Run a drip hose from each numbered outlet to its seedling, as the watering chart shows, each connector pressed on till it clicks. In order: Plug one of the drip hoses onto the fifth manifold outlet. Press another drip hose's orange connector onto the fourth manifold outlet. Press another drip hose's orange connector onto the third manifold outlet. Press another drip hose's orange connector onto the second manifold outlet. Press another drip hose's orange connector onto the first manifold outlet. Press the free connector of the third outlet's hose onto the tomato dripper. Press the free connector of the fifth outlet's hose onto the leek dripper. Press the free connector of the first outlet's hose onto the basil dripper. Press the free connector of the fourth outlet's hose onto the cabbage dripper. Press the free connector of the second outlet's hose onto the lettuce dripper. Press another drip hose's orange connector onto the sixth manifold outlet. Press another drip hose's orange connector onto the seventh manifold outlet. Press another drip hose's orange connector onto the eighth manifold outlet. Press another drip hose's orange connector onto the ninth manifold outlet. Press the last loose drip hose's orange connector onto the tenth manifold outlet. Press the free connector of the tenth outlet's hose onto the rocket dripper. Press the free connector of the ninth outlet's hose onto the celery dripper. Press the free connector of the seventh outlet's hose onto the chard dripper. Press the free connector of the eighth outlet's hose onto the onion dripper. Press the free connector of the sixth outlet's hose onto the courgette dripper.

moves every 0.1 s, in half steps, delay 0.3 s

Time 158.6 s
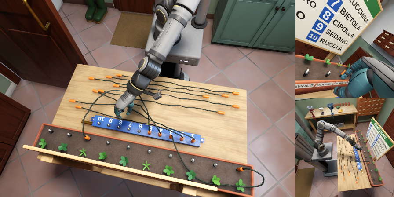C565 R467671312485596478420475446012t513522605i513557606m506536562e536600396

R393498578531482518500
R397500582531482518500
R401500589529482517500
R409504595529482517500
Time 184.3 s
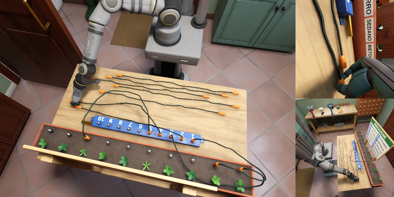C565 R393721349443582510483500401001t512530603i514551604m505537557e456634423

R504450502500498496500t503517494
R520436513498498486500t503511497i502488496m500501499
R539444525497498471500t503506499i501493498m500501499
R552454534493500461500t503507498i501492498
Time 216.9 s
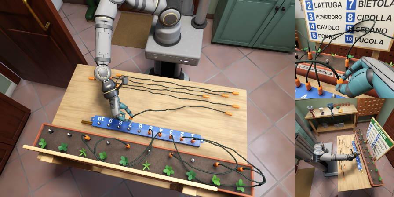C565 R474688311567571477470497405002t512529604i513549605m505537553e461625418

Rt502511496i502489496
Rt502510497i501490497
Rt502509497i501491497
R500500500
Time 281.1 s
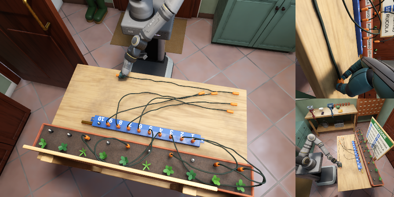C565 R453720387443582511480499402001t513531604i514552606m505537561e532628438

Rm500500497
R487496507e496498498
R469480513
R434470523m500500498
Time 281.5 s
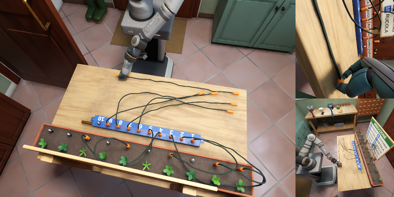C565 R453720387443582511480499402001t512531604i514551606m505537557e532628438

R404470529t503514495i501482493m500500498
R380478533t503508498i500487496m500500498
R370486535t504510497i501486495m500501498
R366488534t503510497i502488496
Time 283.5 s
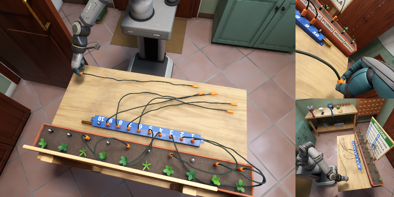C565 R408696375494599490458488410002t513529604i513550606m505538553e475605432

R528488429478514460500
R528490427477514461500
R528494427475514460500
R530494428475514460500
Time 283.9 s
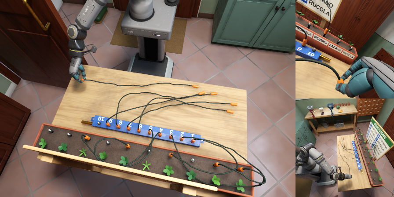C565 R413692363516596476448488416002t513530604i513550606m505538553e472606431

R529494430475514460500
R530494428477514461500
R530494428477514461500
R531498422477514461500
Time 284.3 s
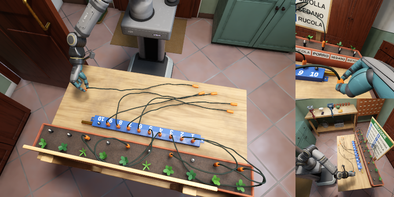C565 R419691350535585462438490422002t513529604i513550606m505538553e470610428

R533502414477514461500
R533510405478510468500
R530520401483508480500
R524536413489504490500e497572462
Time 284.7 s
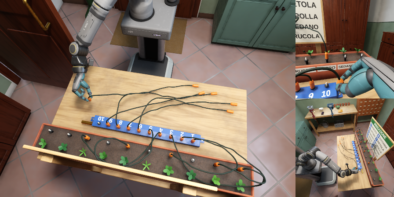C565 R425689336549569448430496428002t513529604i513550606m505538553e467615425

R517554437
R510556463497502501500
R505538482
hold
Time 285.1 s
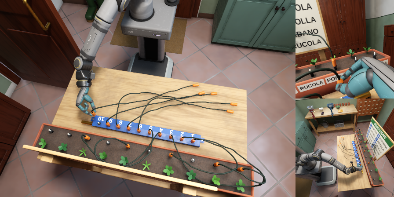C565 R430693320555558440427498431002t513529604i513550606m505538553e465626419

Rt502516494i503484493
Rt501510497i502489496
hold
hold
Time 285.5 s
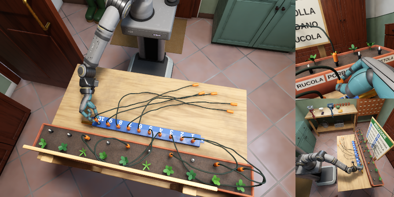C565 R431699317555558439427497432002t513529604i513550606m505538553e465633416

hold
R497498501
hold
R497498501
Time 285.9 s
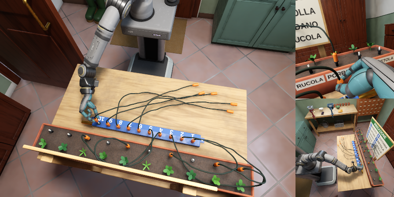C565 R431699317554558439427497432003t513529605i513550606m505538553e465633416

R497498501
hold
hold
R499508502496500495500
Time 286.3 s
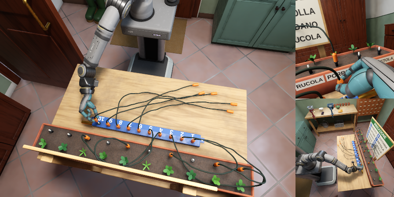C565 R431699317554558439427497432003t512529605i513550606m505538553e465633416

R497518501495500493500
R497528501495498493500
R500532500
R500530500
R500524500
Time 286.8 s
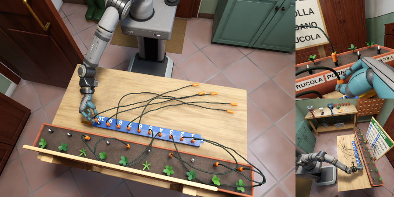C565 R431700317555556438427497432003t512529605i513550606m505538553e464634416

hold
R499506502
hold
hold
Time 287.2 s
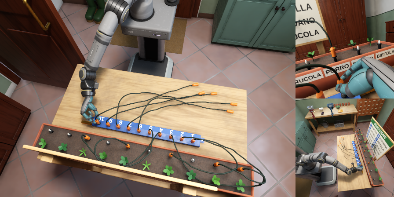C565 R431705317557554438427498431003t512529605i513550606m505538553e462639415

hold
R500500500
hold
hold
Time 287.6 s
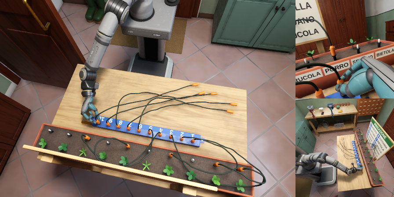C565 R431706317557554438427498431003t513529605i513550606m505538553e462639415

hold
hold
hold
hold
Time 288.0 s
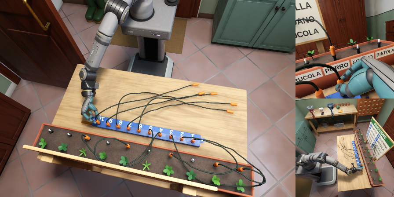C565 R431706317557554438427498431003t513529605i513550606m505538553e462639415

hold
hold
R502510501495500504500t502516495i502485495
R503522504490500511500t502517494i502484494
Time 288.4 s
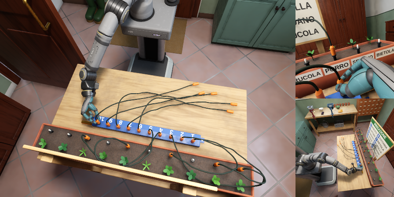C565 R431706317557554438427498431003t513529605i513550606m505538553e462639415

R504532506489500512500t502518493i503482493
R502536505489502512500t501521491i504478491
R503532504t501523490i505475489
Rt501525488i506472486
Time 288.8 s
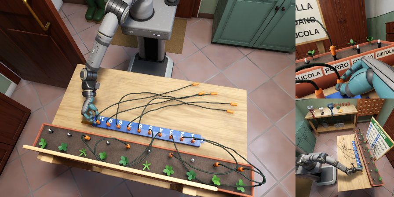C565 R431707317556554437427494431002t514530605i513551606m505538553e462640415

R501512498507500495500t500527486i506468483
R499502497514500489500t500529484i507466480
R499500497513500488500
R498500499508500493500
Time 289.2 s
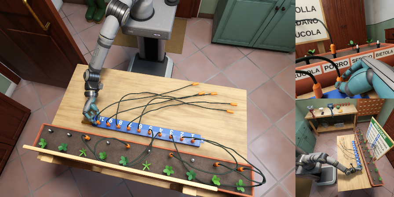C565 R431709317552553433427486433000t517532604i513551606m505538553e462642415

R500502500
hold
hold
Rt501516494i503482493
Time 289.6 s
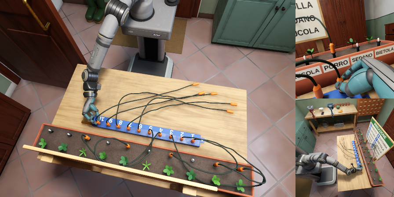C565 R431709317555554436427494432001t516531604i513551606m505538553e462641415

Rt501500500i500499500
Rt500499500i500501500
Rt500499500i500501500
R500502500t500498499i500501499
Rt500498500i500502500
Rt498493500i499506499m500499504
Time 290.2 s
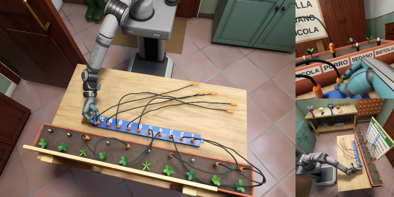C565 R431709317555554436427494432004t516529604i513553606m505538553e462641415

Rm500499503
Rt498495500i500502499m500499506
Rt498498500m500500504
Rm500500504
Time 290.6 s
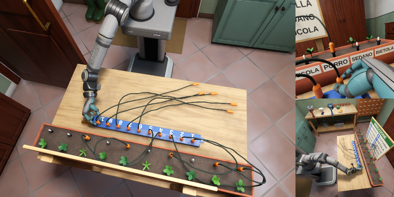C565 R431709317555554436427495432009t515525604i513556606m505537554e462641415

R499498502m500501503
Rm500500502
Rm500500502
R489490512
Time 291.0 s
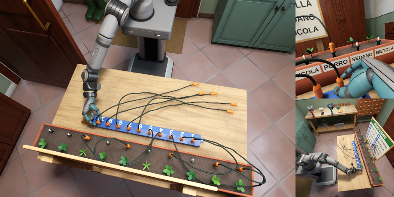C565 R431709317555554436427495432013t513522604i513557605m505537560e462641415

R474474529
R458454546m500500501
R454436555
R456416551e498434526
R462396543e505428530
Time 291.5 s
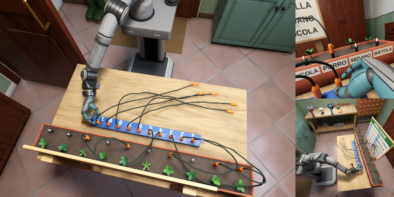C565 R429708319555554436427494432013t513522604i513557605m505537561e461639416

R470382536e510426532
R473372531
R478392525
R487434516
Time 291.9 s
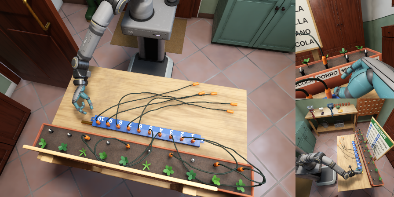C565 R422695327555554436427494432013t513522604i513557605m505537562e460628420

hold
hold
hold
hold
